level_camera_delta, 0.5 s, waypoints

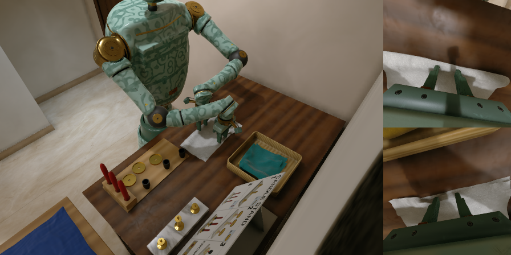R 127 869 768, -3 100 4, -66 1 -75, 38. L 34 867 850, 0 100 1, 67 -1 74, 38. Base. Camera 897, -2 72 69, 100 2 0

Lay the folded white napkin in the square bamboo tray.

R502517498500497500500 L501517501500500500500
